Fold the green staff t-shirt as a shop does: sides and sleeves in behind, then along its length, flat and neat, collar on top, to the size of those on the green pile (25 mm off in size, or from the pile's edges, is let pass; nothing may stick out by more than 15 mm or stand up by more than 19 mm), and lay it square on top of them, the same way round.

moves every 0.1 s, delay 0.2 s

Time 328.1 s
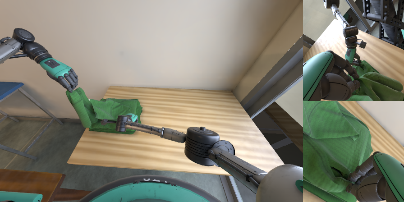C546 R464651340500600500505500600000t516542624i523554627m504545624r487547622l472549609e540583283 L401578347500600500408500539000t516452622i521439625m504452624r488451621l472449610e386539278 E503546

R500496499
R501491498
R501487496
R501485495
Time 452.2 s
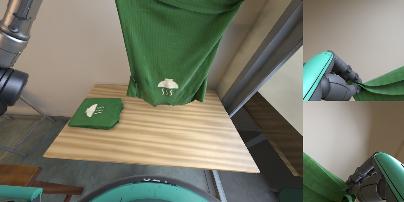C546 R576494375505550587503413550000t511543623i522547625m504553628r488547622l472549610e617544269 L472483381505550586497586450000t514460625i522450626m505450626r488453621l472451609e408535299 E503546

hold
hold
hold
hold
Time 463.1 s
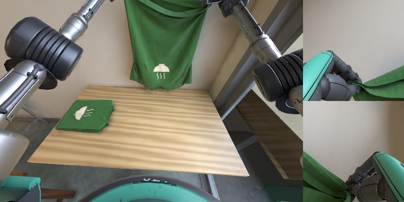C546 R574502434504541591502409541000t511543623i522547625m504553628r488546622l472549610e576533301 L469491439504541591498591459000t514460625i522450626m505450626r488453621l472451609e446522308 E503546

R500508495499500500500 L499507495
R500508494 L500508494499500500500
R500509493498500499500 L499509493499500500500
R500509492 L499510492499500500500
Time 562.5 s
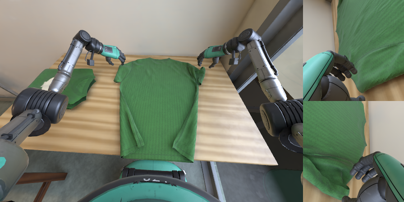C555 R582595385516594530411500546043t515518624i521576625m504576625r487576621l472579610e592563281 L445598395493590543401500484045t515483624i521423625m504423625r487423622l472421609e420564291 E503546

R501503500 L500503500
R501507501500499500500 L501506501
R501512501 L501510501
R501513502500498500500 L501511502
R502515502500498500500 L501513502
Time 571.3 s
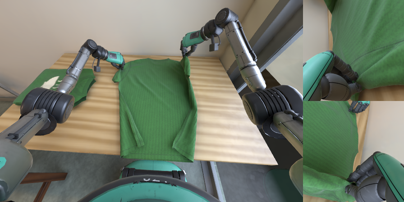C555 R545580388512592538404501527000t517539625i521553626m503547626r487547622l472549609e578559290 L448608397493590543401500484000t517460625i522447627m504454625r487453622l472451609e424565292 E503546

R472510501501495497500
R475512502501496496500
R476513501501496496500
R477512501501496497500
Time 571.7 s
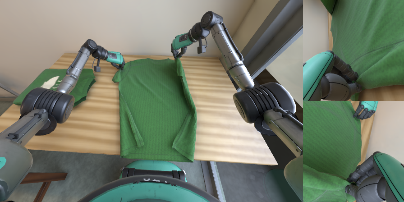C555 R534583389514591540402506520000t516539624i521553627m503547626r487547622l472549609e573560291 L448608397493590543401500484000t517460625i522447627m504454625r487453622l472451609e424565292 E503546

R478512501501496497500
R480513501501497497500
R482513501501497497500
R484514500501497498500
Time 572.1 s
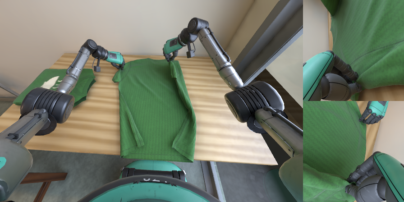C555 R525588389516589542402510515000t517539624i521554627m503547626r487547622l472549609e567560292 L448608397493590543401500484000t517460625i522447627m504454625r487453622l472451609e424565292 E503546

R485514500501497498500
R486516500501498498500
R488515501501498498500
R489515501501498498500
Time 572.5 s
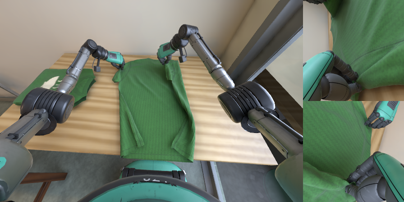C555 R518594389517588544402514511000t516539624i521554627m503547626r487547622l472549609e563561292 L448608397493590543401500484000t517460625i522447627m504454625r487453622l472451609e424565292 E503546

R490513501501498498500
R491513500500498498500
R493511500
R496506500500499499500
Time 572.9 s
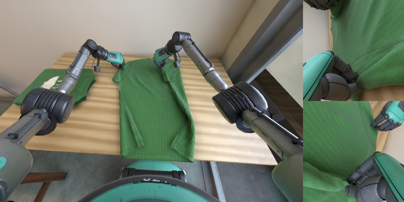C555 R514600390519587545402516509000t517539624i521554627m503547626r487547622l472549609e560562292 L448608397493590543401500484000t517460625i522447627m504454625r487453622l472451609e424565292 E503546

hold
Rt505542475
hold
hold
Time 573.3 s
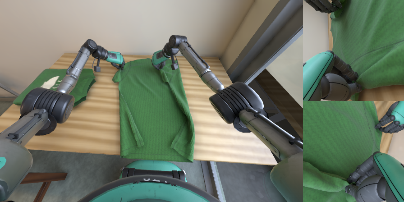C555 R512602390519587545402518508000t517540624i522554627m503547626r487547622l472549609e559562292 L448608397493590543401500484000t517460625i522447627m504454625r487453622l472451609e424565292 E503546

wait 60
R500503500
R499506500
R499508500
R499507501
hold
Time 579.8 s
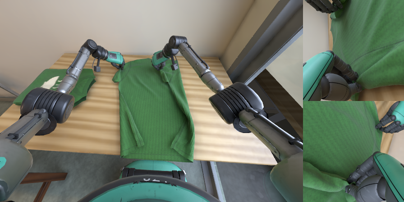C555 R512603389519587545402518508000t517540624i522554627m503547626r487547622l472549609e558562292 L448608397493590543401500484000t517460625i522447627m504454625r487453622l472451609e424565292 E503546

hold
R500500500
hold
hold
hold
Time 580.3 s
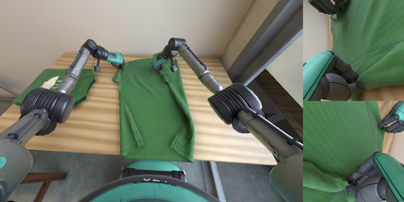C555 R512605390519587545402518508000t517540624i522554627m503547626r487547622l472549609e558562292 L448608397493590543401500484000t517460625i522447627m504454625r487453622l472451609e424565292 E503546

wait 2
Rt504538479i497476489m502491494r500502500l500502500
Rt501518491i499491495m501504498r500509501l498509501
Rt498493499i499509499m500514499r500521502l499519501
Rt497483500i499515499m498516500r500519500l500520500
Rt497480501i499515498m499516499r501513499
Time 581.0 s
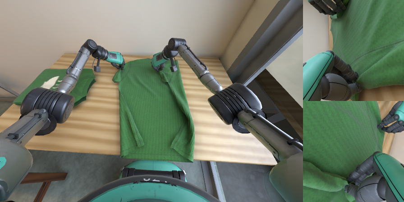C555 R512605390519587545402518508000t517540623i522557626m505553625r487556623l471558610e558562292 L448608397493590543401500484000t517460625i522447627m504454625r487453622l472451609e424565292 E503546

Rt499486501m500513500r500506499l501507499
Rt500496501i500503500m500506500
hold
Rt500502500
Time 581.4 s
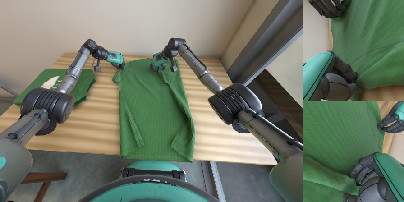C555 R512605390519587545402518508034t515522624i521572625m504571625r487570622l472572609e558562292 L448608397493590543401500484000t517460625i522447627m504454625r487453622l472451609e424565292 E503546

Ri500499500
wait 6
R500491500500501501500
R500482500499501502500
R500476501498502502500
R500475500498503502500
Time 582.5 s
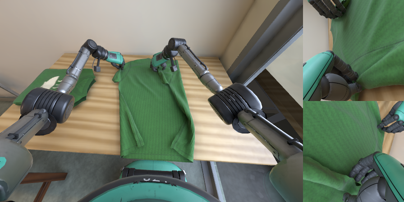C555 R512603389519587545402517508031t515524624i521570625m504570625r487570622l472573609e559562292 L448608397493590543401500484000t517460625i522447627m504454625r487453622l472451609e424565292 E503546

R500476499498504503500
R503477497497505503500
R509478496496507504500e512495501 L501503500
R516479494496509504500
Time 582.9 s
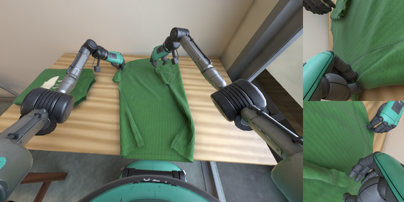C555 R512593389517589542402513512031t515524624i521570625m504570625r487570622l472573609e560559294 L448608397493590543401500484000t517460625i522447627m504454625r487453622l472451609e424565292 E503546

R524481491495511504500
R528482489495512505500
R532484487495514505500
R533486486494514505500
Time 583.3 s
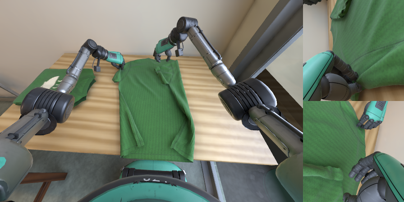C555 R520584386517592534403509525031t515524624i521570625m504570625r487570622l472573609e568560292 L448608397493590543401500484000t517460625i522447627m504454625r487453622l472451609e424565293 E503546

R532489485494514505500
R530491485494514505500
R526493485494513505500
R523494485494513505500
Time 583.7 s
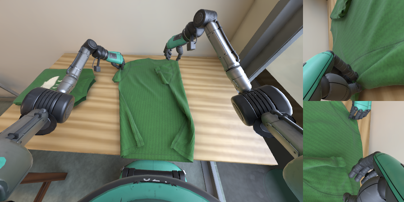C555 R532579379516596524410504543031t515524624i521570625m504570625r487570622l472573609e578563288 L448608397493590543401500484000t517460625i522447627m504454625r487453622l472451609e424565293 E503546

R521496485493512506500
R521496484493512506500
R519497485494511506500
R518498485494510505500
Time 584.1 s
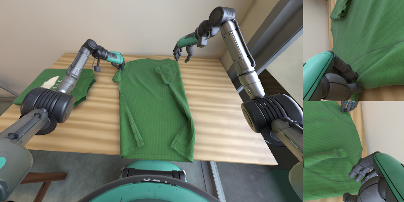C555 R542577372511599513418501558031t515524624i521570625m504570625r487570622l472573609e584566284 L448608397493590543401500484000t517460625i522447627m504454625r487453622l472451609e424565293 E503546

R516498486494509505500
R514499487495509505500
R512499488496508504500
R510500490496506503500
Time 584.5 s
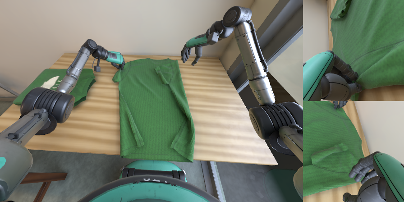C555 R549576366504600504427500569031t515524624i521570625m504570625r487570622l472573609e589568279 L448608397493590543401500484000t517460625i522447627m504454625r487453622l472451609e424565293 E503546

R506499494497503502500
R501500498499501501500
hold
R500500501
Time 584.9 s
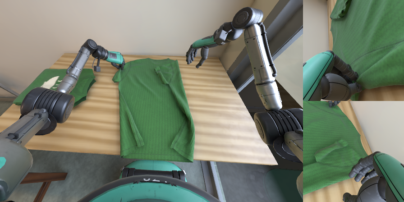C555 R552576362500600500433500574031t515524624i521570625m504570625r487570622l472573609e591570277 L448608397493590543401500484000t517460625i522447627m504454625r487453622l472451609e424565293 E503546

hold
hold
R500501501
hold
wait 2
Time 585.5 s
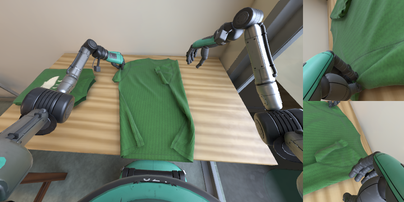C555 R552576362500600500433500574031t515524624i521570625m504570625r487570622l472573609e591570277 L448608397493590543401500484000t517460625i522447627m504454625r487453622l472451609e424565293 E503546

R500500501
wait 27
R493502504500497499500
R486504507500493498500
R481506510500490497500
R479508512501489497500
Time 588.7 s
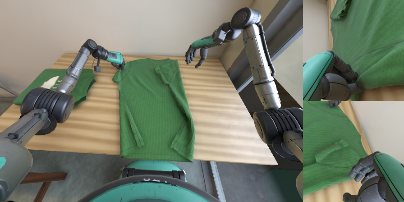C555 R549577364502600500429501571031t515524624i521570625m504570625r487570622l472573609e589569279 L448608397493590543401500484000t517460625i522447627m504454625r487453622l472451609e424565293 E503546

R477509513501488496500
R476509513501488496500
R476510513501487496500
R475512513502487496500
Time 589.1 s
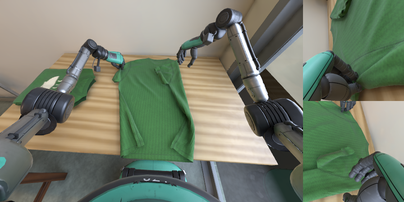C555 R541580369507600501419505558031t515524624i521570625m504570625r487570622l472573609e582566285 L448608397493590543401500484000t517460625i522447627m504454625r487453622l472451609e424565293 E503546

R475512514502487496500
R476513513502487496500
R478513513502488496500
R479514512502489496500
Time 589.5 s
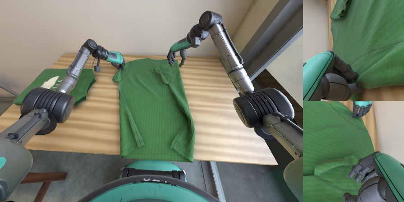C555 R531585374512599505410509542031t515524624i521570625m504570625r487570622l472573609e574562290 L448608397493590543401500484000t517460625i522447627m504454625r487453622l472451609e424565293 E503546

R481514511502490496500
R483516510502490496500
R485516510502490497500
R486517509502491497500
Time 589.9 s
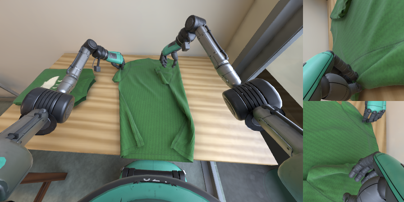C555 R523591379517598510405513529031t515524624i521570625m504570625r487570622l472573609e565558294 L448608397493590543401500484000t517460625i522447627m504454625r487453622l472451609e424565293 E503546

R488517507501493497500
R491516506501495497500
R494514504
R497513502
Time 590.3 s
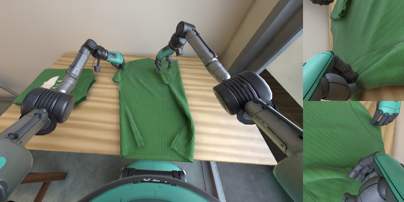C555 R518598382520597513403517519031t515524624i521570625m504570625r487570622l472573609e557554296 L448608397493590543401500484000t517460625i522447627m504454625r487453622l472451609e424565293 E503546

R498512500
R499511500
R499510500
R499509499
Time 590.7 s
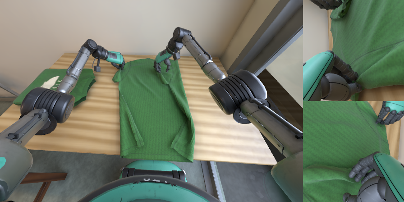C555 R517603382520597514403518518031t515524624i521570625m504570625r487570622l472573609e555554295 L448608397493590543401500484000t517460625i522447627m504454625r487453622l472451609e424565293 E503546

R499507499
R500506499
R498504499
R496502498
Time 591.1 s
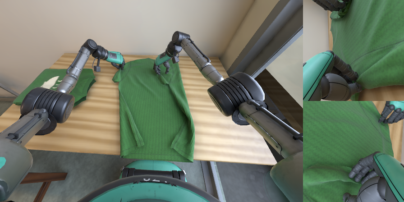C555 R517606382520597514403518518031t515524624i521570625m504570625r487570622l472573609e555556295 L448608397493590543401500484000t517460625i522447627m504454625r487453622l472451609e424565293 E503546

R493500498
R492501497
R490500497
R489501496
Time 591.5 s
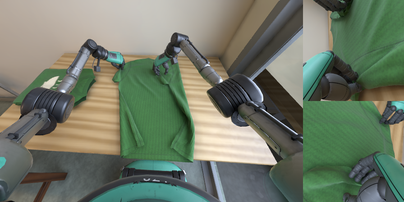C555 R514606381520597514403517518031t515524624i521570625m504570625r487570622l472573609e555557295 L448608397493590543401500484000t517460625i522447627m504454625r487453622l472451609e424565293 E503546

R489500496
R488500496
R488500496
R489501496
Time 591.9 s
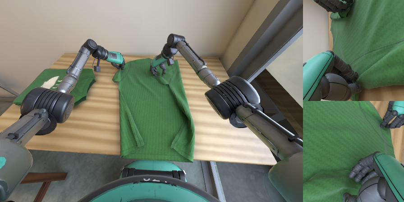C555 R510606379520597514403518518031t515524624i521570625m504570625r487570622l472573609e554558294 L448608397493590543401500484000t517460625i522447627m504454625r487453622l472451609e424565293 E503546

R490500497
R491500497
R493500497
R494500498
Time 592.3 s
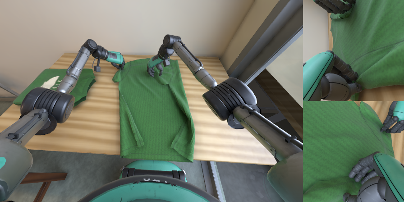C555 R506606378520597514403517518031t515524624i521570625m504570625r487570622l472573609e552559294 L448608397493590543401500484000t517460625i522447627m504454625r487453622l472451609e424565293 E503546

R494498499
R494495499
R494492499
R495490499
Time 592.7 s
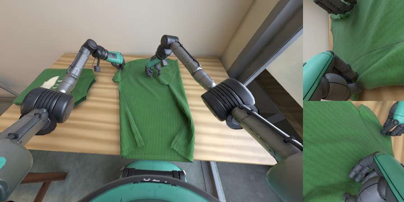C555 R503605377520597514403518518031t515524624i521570625m504570625r487570622l472573609e552559294 L448608397493590543401500484000t517460625i522447627m504454625r487453622l472451609e424565293 E503546

R496489499
R498487498
R500485497
R502484497500501501500
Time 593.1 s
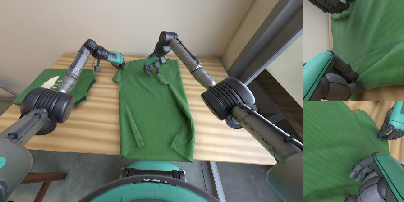C555 R502601376520597514403518518031t515524624i521570625m504570625r487570622l472573609e552558294 L448608397493590543401500484000t517460625i522447627m504454625r487453622l472451609e424565293 E503546

R506484496499503501500
R511484495499506502500
R517483494499509503500
R522483494498511504500e525507496
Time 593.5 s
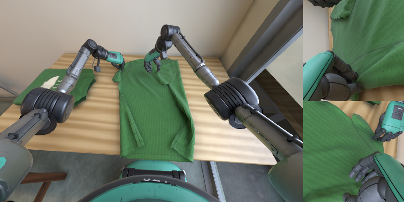C555 R504594374519597512404516522031t515524624i521570625m504570625r487570622l472573609e556559294 L448608397493590543401500484000t517460625i522447627m504454625r487453622l472451609e424565293 E503546

R525482494498512504500
R527483494498513504500
R528484494499513505500
R528485494499513505500
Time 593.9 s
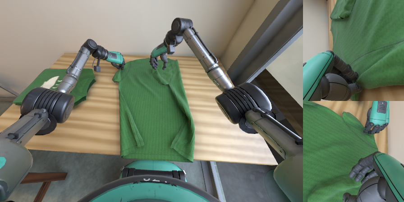C555 R513587371515599508408511538031t515524624i521570625m504570625r487570622l472573609e566563291 L448608397493590543401500484000t517460625i522447627m504454625r487453622l472451609e424565293 E503546

R525487494499512504500
R521489495499510503500
R512494498
R505498500499502501500
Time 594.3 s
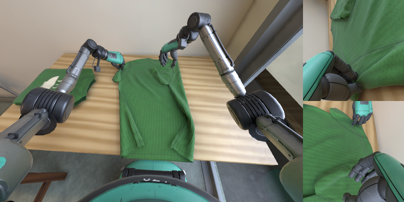C555 R523581369510599505415506552031t515524624i521570625m504570625r487570622l472573609e574566288 L448608397493590543401500484000t517460625i522447627m504454625r487453622l472451609e424565293 E503546

hold
R499500500500500500500
hold
hold
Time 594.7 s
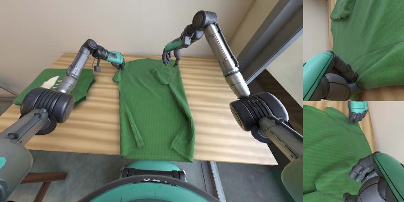C555 R525581368509600504416505554031t515524624i521570625m504570625r487570622l472573609e575566287 L448608397493590543401500484000t517460625i522447627m504454625r487453622l472451609e424565293 E503546

R497504505500497499500
R493508510500493497500
R489512513500490496500
R488513515501489496500
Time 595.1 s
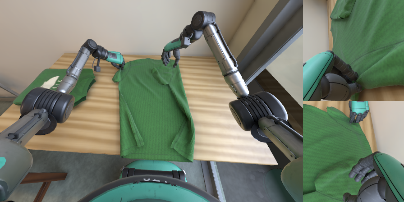C555 R523582370511599505414507550031t515524624i521570625m504570625r487570622l472573609e573565289 L448608397493590543401500484000t517460625i522447627m504454625r487453622l472451609e424565293 E503546

R487515515501489496500
R487515516501488496500
R487516516501488496500
R487516515502488496500
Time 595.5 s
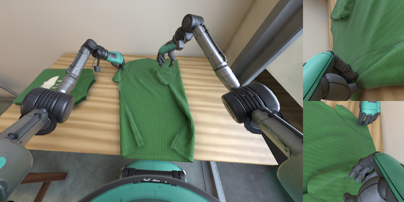C555 R518588376515599507407512536031t515524624i521570625m504570625r487570622l472573609e565559293 L448608397493590543401500484000t517460625i522447627m504454625r487453622l472451609e424565293 E503546

R488516513502490496500
R490516511502491497500
R492516508501494498500
R494515506501496499500
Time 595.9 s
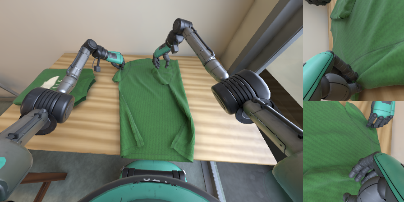C555 R514595382519597512404517522031t515524624i521570625m504570625r487570622l472573609e555552296 L448608397493590543401500484000t517460625i522447627m504454625r487453622l472451609e424565293 E503546

R496514504
R497514502e496497500
R498513500e499500501
R499511500
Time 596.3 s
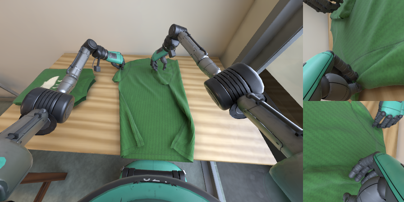C555 R512601384520597513403517519031t515524624i521570625m504570625r487570622l472573609e551550297 L448608397493590543401500484000t517460625i522447627m504454625r487453622l472451609e424565293 E503546

R499510500500499500500
R499509500
R500507500e503501500
R500506499e505502500
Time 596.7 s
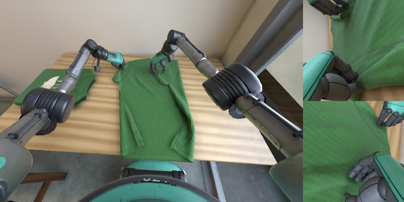C555 R512605384520597514403517518031t515524624i521570625m504570625r487570622l472573609e549550297 L448608397493590543401500484000t517460625i522447627m504454625r487453622l472451609e424565293 E503546

Re504501500
hold
hold
R497500499
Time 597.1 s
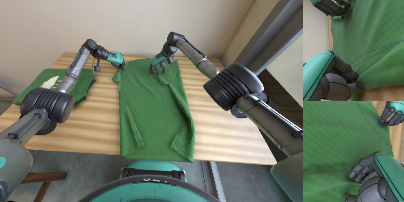C555 R511606383520597514403517518031t515524624i521570625m504570625r487570622l472573609e551550297 L448608397493590543401500484000t517460625i522447627m504454625r487453622l472451609e424565293 E503546

R496500499
R494501498
R492501497
R491501496e503501500
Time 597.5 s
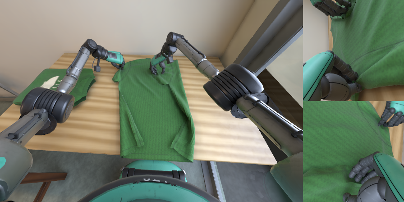C555 R510606383520597514403517518031t515524624i521570625m504570625r487570622l472573609e551550297 L448608397493590543401500484000t517460625i522447627m504454625r487453622l472451609e424565293 E503546

R491500497
R492500497
R491500497
R492501497
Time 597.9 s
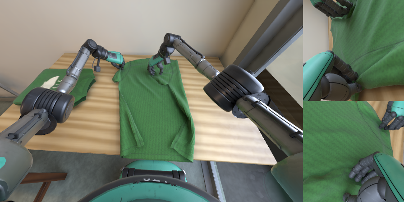C555 R506606381520597514403517518031t515524624i521569625m504570625r487570622l472573609e551551296 L448608397493590543401500484000t517460625i522447627m504454625r487453622l472451609e424565293 E503546

R492500497
R493500497
R494500498
R495498499
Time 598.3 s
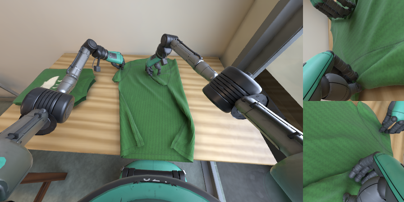C555 R503606380520597514403517518031t515524624i521570625m504570625r487570622l472573609e551552296 L448608397493590543401500484000t517460625i522447627m504454625r487453622l472451609e424565293 E503546

R496495500
R497492500
R497491500e504493501
R498489499e506494502
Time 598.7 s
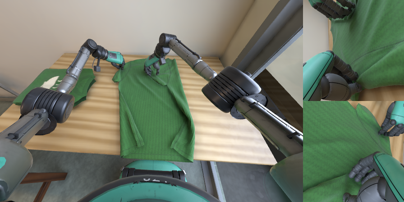C555 R502605379520597514403517518031t515524624i521570625m504570625r487570622l472573609e550551296 L448608397493590543401500484000t517460625i522447627m504454625r487453622l472451609e424565293 E503546

R499487499
R501486498500501500500
R503483497500502500500
R510480494499505502500
